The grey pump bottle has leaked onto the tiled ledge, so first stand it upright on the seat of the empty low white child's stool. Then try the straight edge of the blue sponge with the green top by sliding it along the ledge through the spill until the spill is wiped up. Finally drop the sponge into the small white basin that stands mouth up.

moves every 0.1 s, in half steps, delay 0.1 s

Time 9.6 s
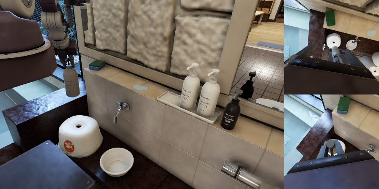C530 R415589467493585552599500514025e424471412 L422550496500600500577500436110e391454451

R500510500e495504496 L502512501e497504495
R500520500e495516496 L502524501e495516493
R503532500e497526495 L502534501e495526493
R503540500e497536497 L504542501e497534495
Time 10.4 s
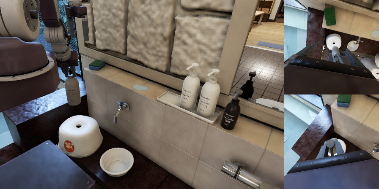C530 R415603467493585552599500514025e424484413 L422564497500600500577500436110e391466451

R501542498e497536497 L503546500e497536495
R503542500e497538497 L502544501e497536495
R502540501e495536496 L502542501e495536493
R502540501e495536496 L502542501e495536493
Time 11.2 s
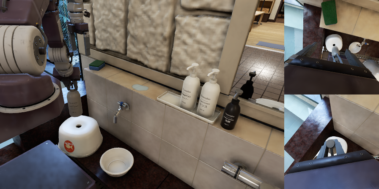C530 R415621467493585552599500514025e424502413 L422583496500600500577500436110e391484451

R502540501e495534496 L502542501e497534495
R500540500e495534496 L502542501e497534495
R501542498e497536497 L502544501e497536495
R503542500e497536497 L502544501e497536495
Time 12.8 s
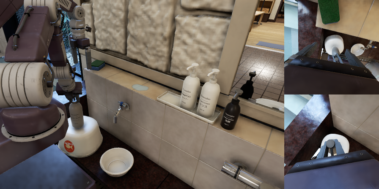C530 R415639467493585552599500514025e424521412 L422600496500600500577500436110e390504451

R502512501
R502512501
R503512500
R501514498
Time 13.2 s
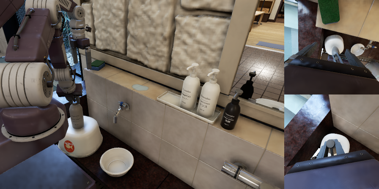C530 R415641467493585552599500514025e424523413 L422600496500600500577500436110e391504451

R501500498
hold
hold
hold
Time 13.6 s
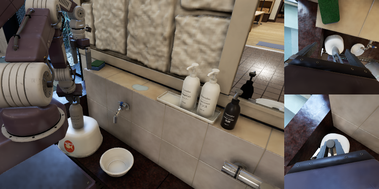C530 R415641467493585552599500514025e424523413 L422600497500600500577500436110e391504451

hold
R502500501
R502502501500500500540
R500502500500500500540
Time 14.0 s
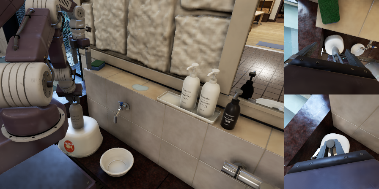C530 R415641467493585552599500514025e424523413 L422600496500600500577500436110e390504451

R501502498500500500540
R501502498500500500540
R502502501500500500512
hold
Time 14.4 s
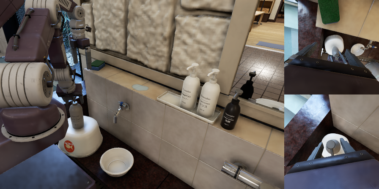C530 R415641467493585552599500514070e424523413 L422600496500600500577500436110e391504451

hold
hold
hold
hold
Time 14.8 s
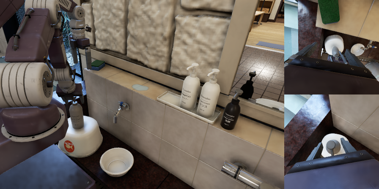C530 R415641467493585552599500514070e424523413 L422600496500600500577500436110e391504451

R501480498497500500500 L502502501500500500480
R501456498494500501500
R504430498490500499500
R507414495488500498500
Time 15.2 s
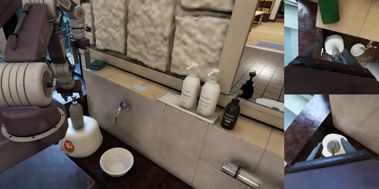C530 R415634466493586550599500514070e424519411 L422600496500600500577500436090e390504451

R519404487486502498500
R533406476483506499500
R559420461483512499500
R579440446483518499500
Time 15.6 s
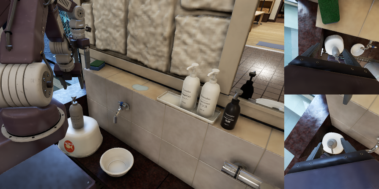C530 R420614463496591541599500511070e427503400 L422600496500600500577500436090e390504451

R591464438484522500500
R596482435486524501500
R599492431487528500500
R599494429487530500500
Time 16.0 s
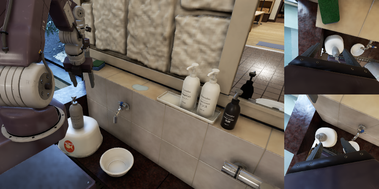C530 R438607450501595532600501495070e435494389 L422600496500600500577500436090e390504451

R599494429487532500500
R600494430486532501500 L503502503
R599496431487534503500 L505500509504496498500
R597496430487536503500 L509498518508490494500
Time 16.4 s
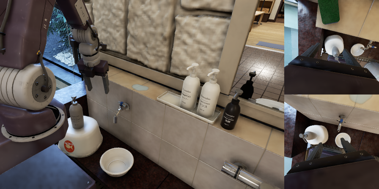C530 R458605435506597524596501473070e442490382 L422600497501600500577500437090e390504451

R596494429487538503500 L512494526513486490500
R595494430487538503500 L514494533517482488500
R595496430487538503500 L515492538519480487500
R593496432489538504500 L517490543522478487500
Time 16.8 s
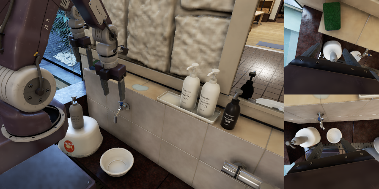C530 R480603418507599513584501446070e451489375 L425598503508599513585500447090e389502449

R593494432489538504500 L515490544524478486500
R592494431491538505500 L515490544526476488500
R592496431491538505500 L515492544525478489500
R590496432491536505500 L518496544523480491500
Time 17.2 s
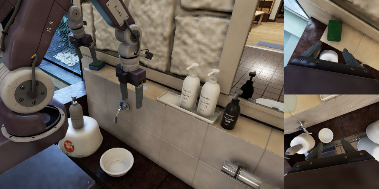C530 R496601406505600507569501427070e458490372 L428596511513595530592500461090e388500448

R583496439492532506500 L522504545525484492500
R571496450492528506500 L524512543522490492500
R553498461493520505500 L521516534518494494500
R537500474496512502500 L518518525511498496500
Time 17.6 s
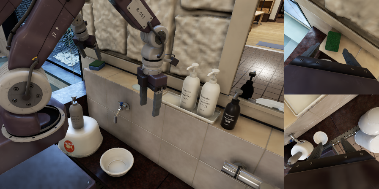C530 R513600393500600501550501413070e469494369 L432597521514587547596500471090e391502448

R522502487497506500500 L511512515507500498500
R508502496
hold
hold
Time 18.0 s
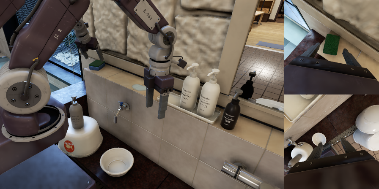C530 R515600391500600500548500412070e470495368 L434598522515585550596500471090e393504449

hold
L502502501
L502510507
L504524517
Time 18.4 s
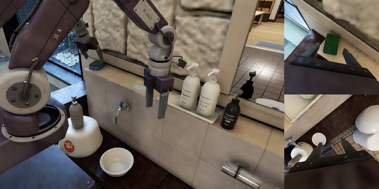C530 R515599391500600500548500412070e470495368 L434599523515585550596500471090e393504449

L508540525
L510550529
L510548529500502500500
L508540525
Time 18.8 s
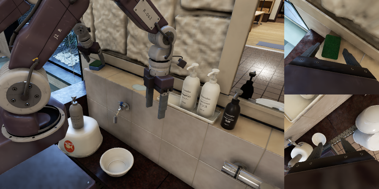C530 R515600391500600500548500412070e470495368 L435607527515586549596500471090e395509453

L506526518
L502512510
hold
hold
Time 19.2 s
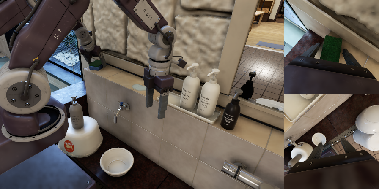C530 R515600391500600500548500412070e470495368 L436611530516586549595500470090e396514457

hold
hold
L502504504
hold
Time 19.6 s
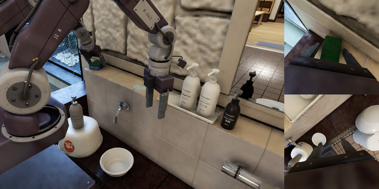C530 R515600391500600500548500412070e470495368 L436611530516586549595500470090e396514457

hold
hold
L500504503500500500460
L500504503500500500460
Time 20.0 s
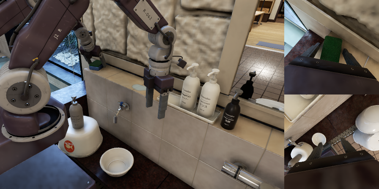C530 R515600391500600500548500412070e470495368 L436611530516586549595500470090e397515457

L502502501500500500460
L503502503500500500460
L503502503500500500487
L500504503
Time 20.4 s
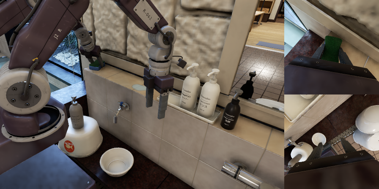C530 R515600391500600500548500412070e470495368 L436611530516585550595500470048e397515457

hold
hold
hold
hold
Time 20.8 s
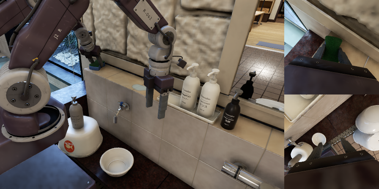C530 R515600391500600500548500412070e470495368 L436611530516585550595500470048e397515457

L517504486499504502500
L537504468499508502500
L554504451500510500500
L563504443500512500500
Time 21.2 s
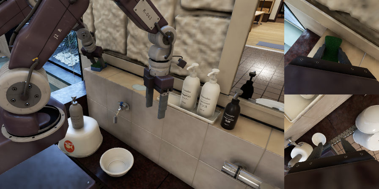C530 R515600391500600500548500412070e470495368 L441611525517586549594501467047e398514455

L568506437498514499500
L569506436498516499500
L569506436498516499500
L571506434498516499500
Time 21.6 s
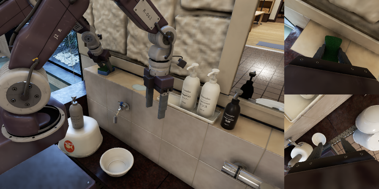C530 R515600391500600500548500412070e470495368 L455611512522585547590500457048e404513449

L571506434500514500500
L569506436499514502500
L571506437497514500500
L571506437498514499500
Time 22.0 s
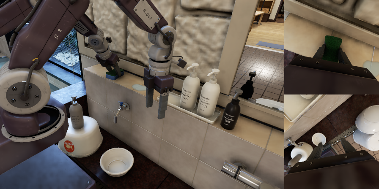C530 R515600391500600500548500412070e470495368 L469612498526585545585501448048e410514442

L570506438498512499500
L566506443498508499500
L556506455
L544506466
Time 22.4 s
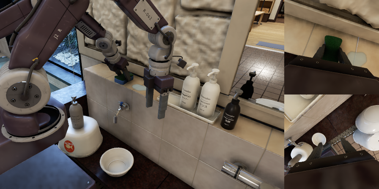C530 R515600391500600500548500412070e470495368 L484612484530585543582501442048e417518434

L532506477
L524504484
L520506488
L520506488
